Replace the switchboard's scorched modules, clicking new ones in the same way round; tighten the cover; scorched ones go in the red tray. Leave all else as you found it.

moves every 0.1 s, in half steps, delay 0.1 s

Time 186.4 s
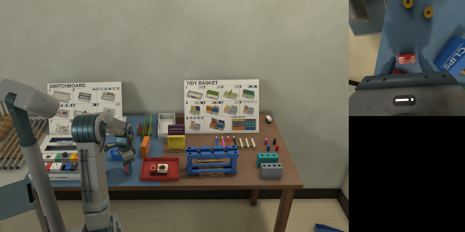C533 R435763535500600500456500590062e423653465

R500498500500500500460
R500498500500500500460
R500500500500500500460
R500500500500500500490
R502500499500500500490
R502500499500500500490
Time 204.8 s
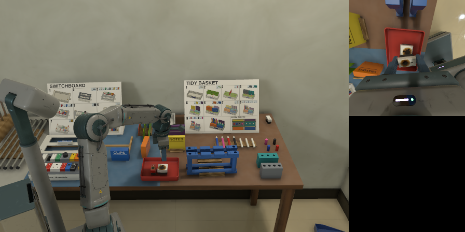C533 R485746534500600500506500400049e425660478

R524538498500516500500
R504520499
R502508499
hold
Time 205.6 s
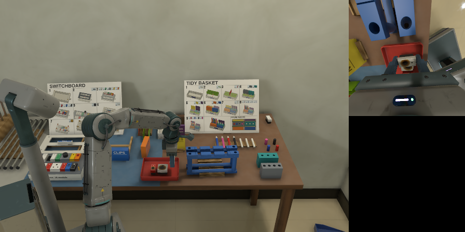C533 R490753533500600500496500400049e426662481

R495546504
R498550501
R498546501
R500538500
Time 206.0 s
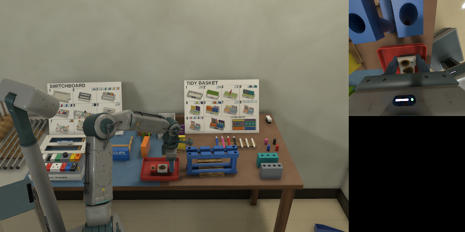C533 R489762534500600500496500400049e427665485

R500522500e496510511
R500508500500502500511
hold
R502498499
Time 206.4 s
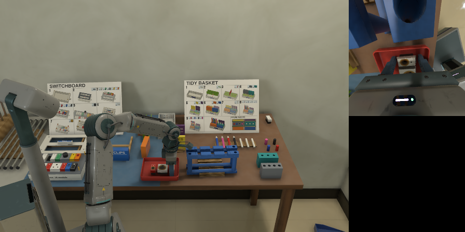C533 R489765534500600500495500400060e427666487

hold
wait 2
R500486500
R500472500502498499500
R500452500502490499500
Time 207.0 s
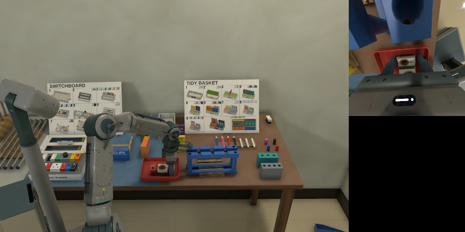C533 R489763534500600500495500400060e426665485

R499442498500476500503
R500438500500444500500
R498440501500410500500
R499442506499388498500e519480466
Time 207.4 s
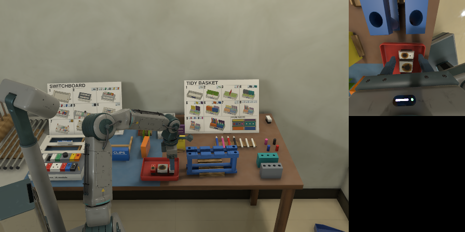C533 R489752534500600501522500402063e428660478

R500444513497382500500e520486476
R497450525497380500500e521492488
R498456535500380500500e525498496
R495466545500380500500e523506507
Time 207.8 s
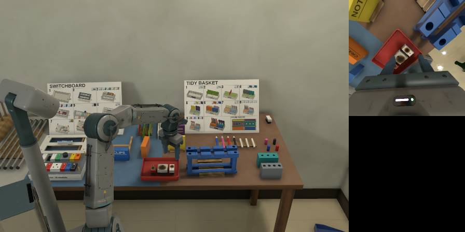C533 R489742537500600500586499449063e432658475

R495476551500380500500e524512517
R494488556498378501500
R492496558500378500500
R494500559500380500500
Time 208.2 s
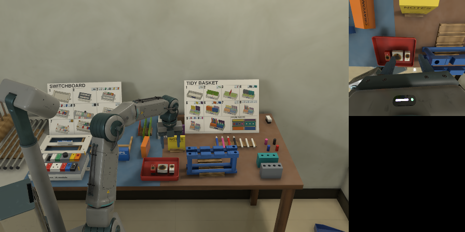C533 R488737548500600500595500530063e438661479

R494500556500380500500
R495500558500380500500e525528534
R494500556500382500500
R493500549500400500500
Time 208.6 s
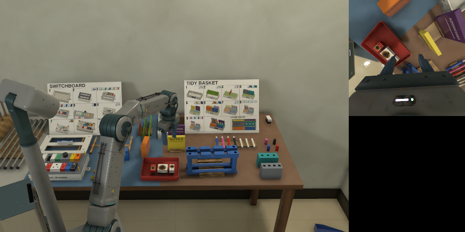C533 R487737559500600500542500591063e443667485

R496500537500424500500
R499500521500458500500
hold
hold
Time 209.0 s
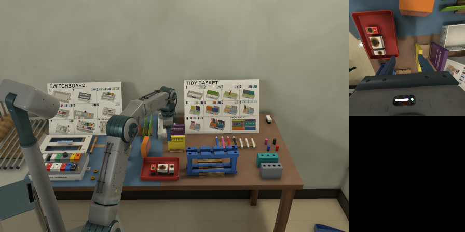C533 R486737566500600500498500600063e446670488

hold
hold
B502500499
B510500496
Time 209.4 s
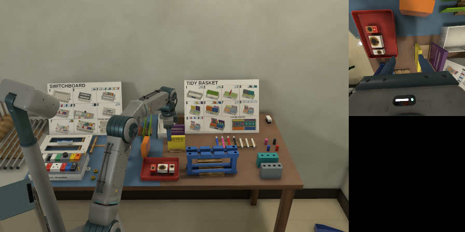C533 R486737566500600500498500600063e446670488

B521500491
B533500485
B543499480
B552499477
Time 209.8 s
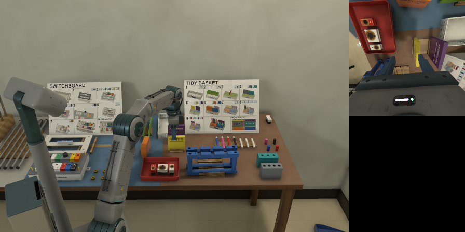C533 R498737568500600500501500600063e459670492

B560498474
R502500499 B566498473
B570498470
B572498471
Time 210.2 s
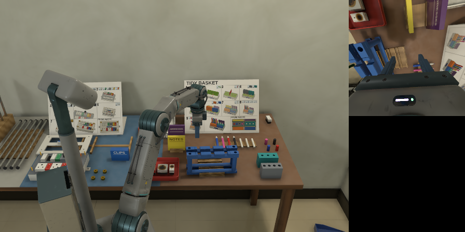C533 R531737571500600500509500600063e487670499

B573498470
B572498470
B569498471
B563498473
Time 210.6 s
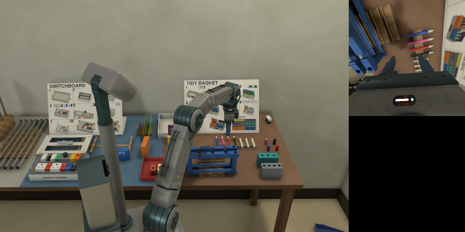C533 R570737573500600500517500599063e520670504

B556499476
B548499481
B539499485
B528499488
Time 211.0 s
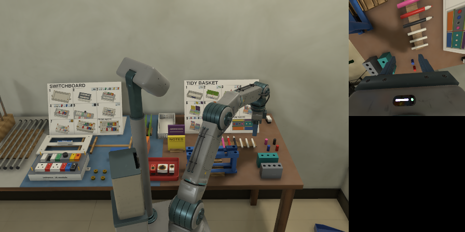C533 R599737572500600500523500597063e543670506

R497498500 B516500493
B508500500
B510500506
R500500500 B521500512
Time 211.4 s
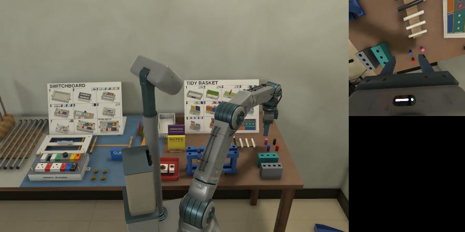C533 R607737572500600500525500597063e548670507

B535500520
R503502500500498500500 B547501527
B557502534
R498500501 B565502538
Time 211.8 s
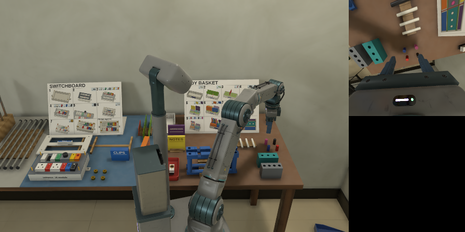C533 R614737581500600500519500598063e561669514

B569502538
B570502539
R500500500 B568503539
B564502537
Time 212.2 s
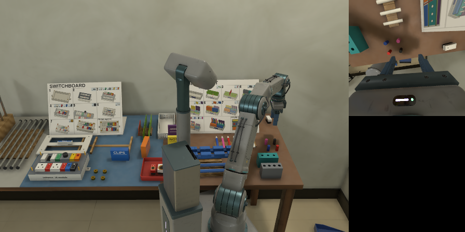C533 R626737599500600500508500600063e581669527

B558502532
B548501526
B537501522
B523501513
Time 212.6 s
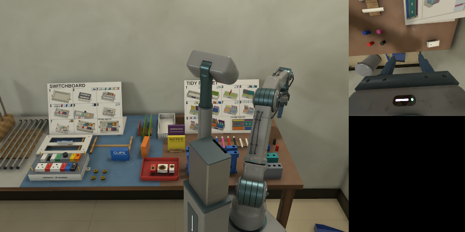C533 R634737615500600500499500600063e594670538

R500498497 B511501506
hold
hold
hold
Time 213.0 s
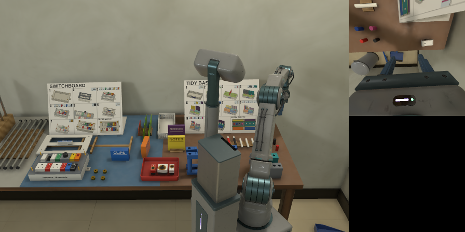C533 R635737618500600500497500600063e596669540

hold
hold
hold
R498500510 B500500500
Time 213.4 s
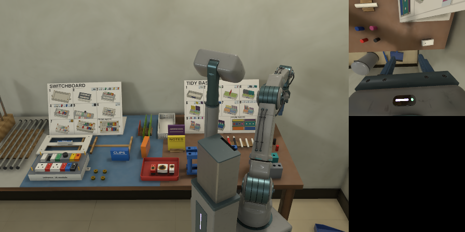C533 R636737618500600500498500600063e596669539

R496500524
R491502549500498500500
R488508568500496500500
R485528584500494500500
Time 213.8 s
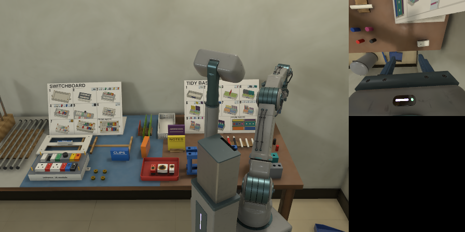C533 R634738626500600500497500600063e597676546

R487554585500494500500
R491572562500494500500
R496576534
R498556510
